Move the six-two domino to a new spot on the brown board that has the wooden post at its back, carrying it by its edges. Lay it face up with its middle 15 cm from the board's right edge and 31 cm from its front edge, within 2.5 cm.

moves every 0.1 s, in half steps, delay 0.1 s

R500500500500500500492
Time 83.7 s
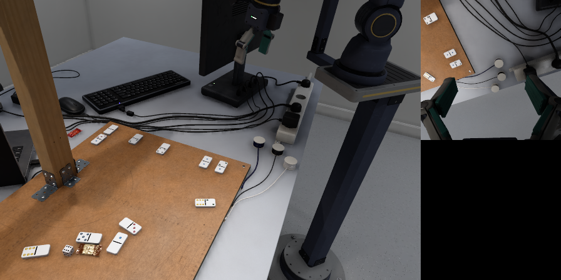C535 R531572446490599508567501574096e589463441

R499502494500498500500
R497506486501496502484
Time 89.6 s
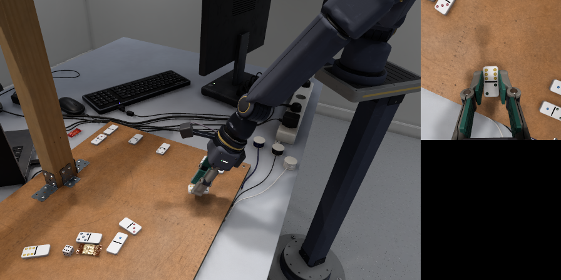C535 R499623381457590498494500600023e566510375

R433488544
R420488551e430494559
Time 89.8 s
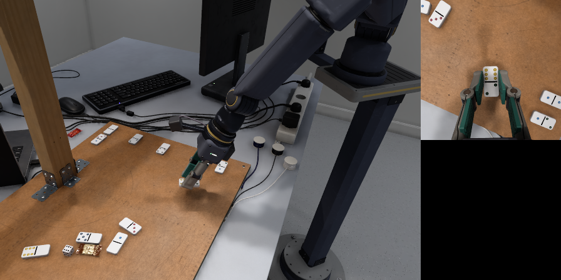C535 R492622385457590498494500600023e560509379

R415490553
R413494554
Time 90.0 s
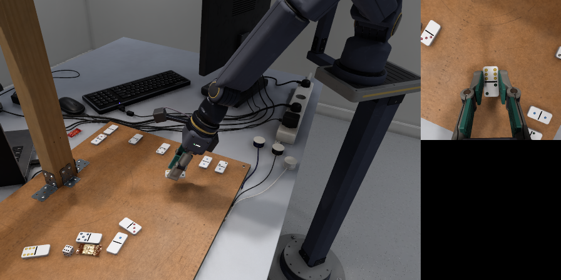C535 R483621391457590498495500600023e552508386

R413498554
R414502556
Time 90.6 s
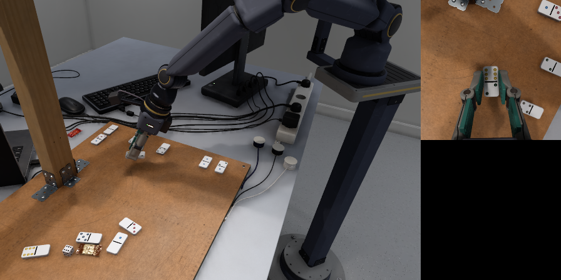C535 R457623409457590498495500600023e536520397

R467530519
R480530513
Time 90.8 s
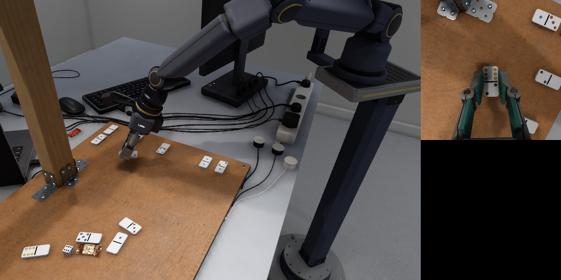C535 R453625411457590498495500600023e533526400

R489524506
R497516499
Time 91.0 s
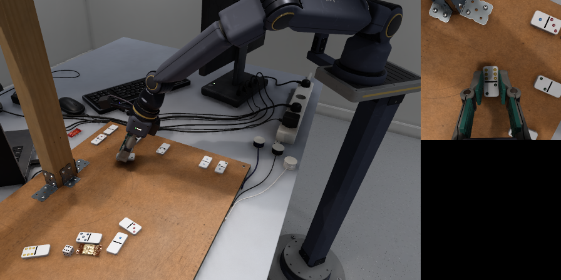C535 R450630413457590498495500600023e531530401

R499512498
R500510500
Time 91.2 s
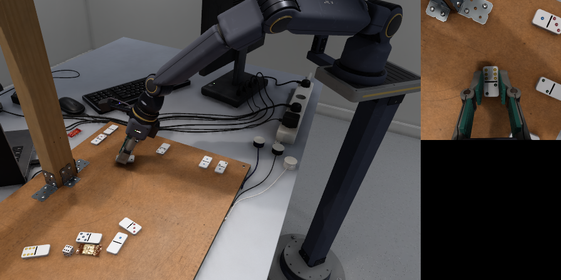C535 R450631413457590498495500600023e531532402

R500506500
hold
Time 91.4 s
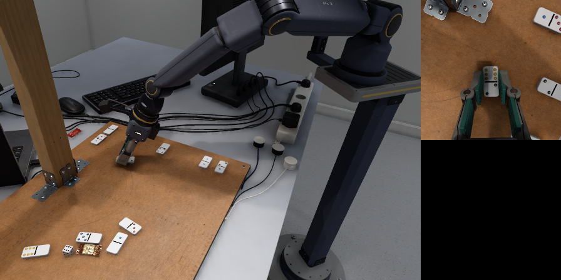C535 R450632413457590498495500600023e530532402

hold
R502500499500500500510
hold
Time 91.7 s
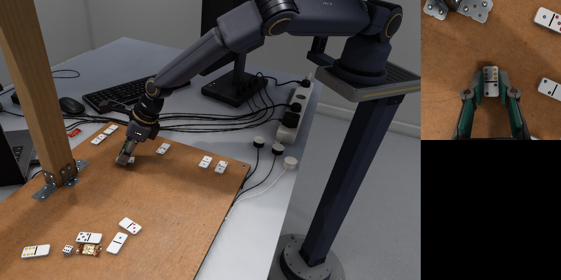C535 R450632413457590498495500600023e530533402

R500500500
hold
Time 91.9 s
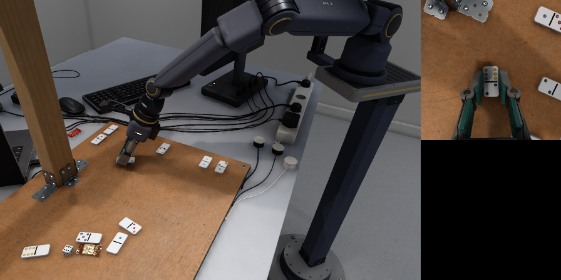C535 R450632413457590498495500600023e530532402

hold
hold
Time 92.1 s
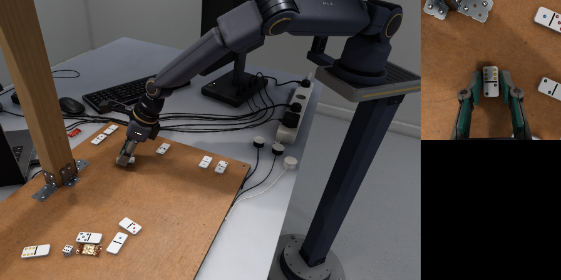C535 R450632413457590498495500600033e530533402

R500500500500500500511
R500492500
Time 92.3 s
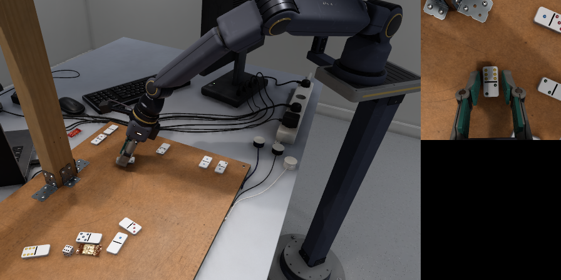C535 R450632413457590498495500600034e530533402

R503480501
R506462499
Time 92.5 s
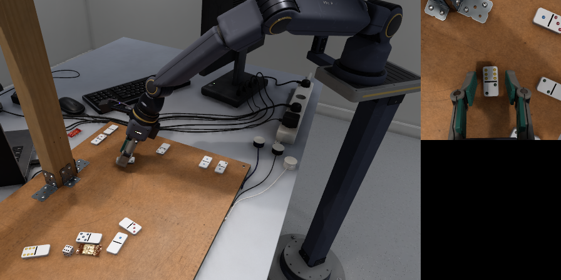C535 R450631413457590498495500600044e530532402

R512446501
R518430500
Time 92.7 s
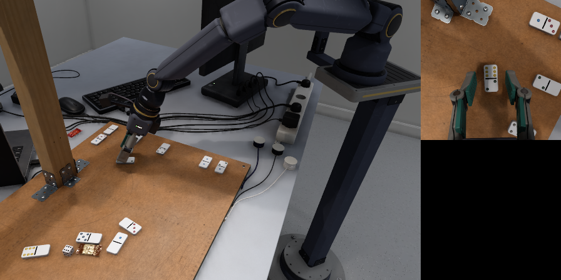C535 R451626413456590498495500600044e531528401

R523420501
R526420502
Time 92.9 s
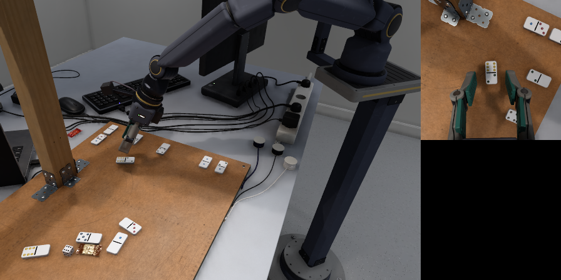C535 R453617413456590497494500600044e534522400

R526430502
R521450501
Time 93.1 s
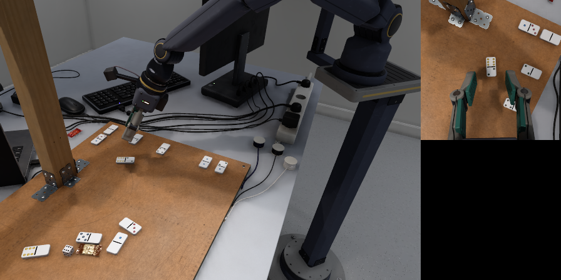C535 R456609413456590497495500600044e537514399

R513470502
R507486501
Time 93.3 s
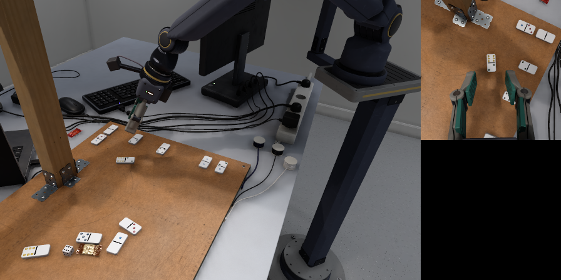C535 R458604414456590497494500600044e540509399

hold
hold
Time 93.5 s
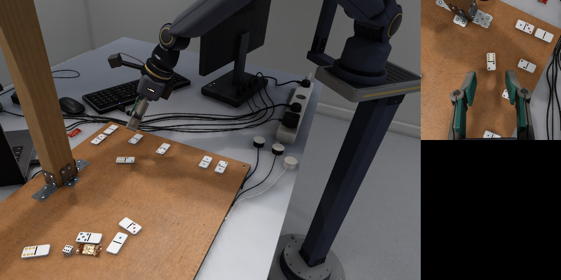C535 R459603414457590498495500600044e541507399

hold
hold
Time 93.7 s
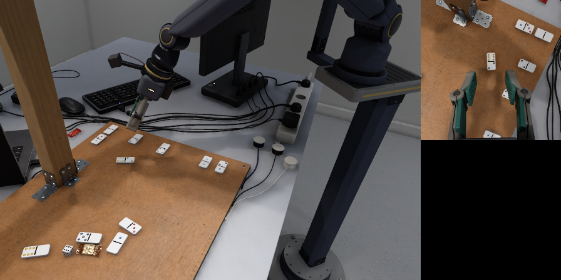C535 R459603414457590498495500600044e541507398

hold
hold
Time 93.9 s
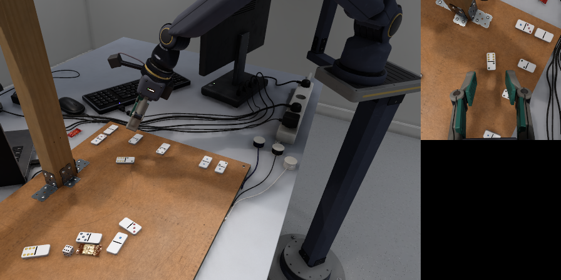C535 R459603414457590498495500600044e541507398

hold
hold
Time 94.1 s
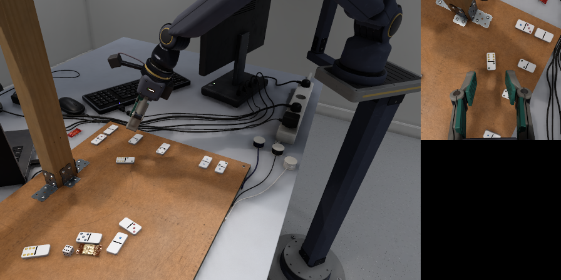C535 R459603414457590498495500600044e541507398

hold
hold
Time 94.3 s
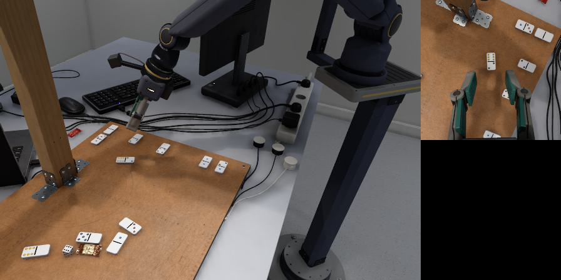C535 R459603414457590498495500600044e541507398

done
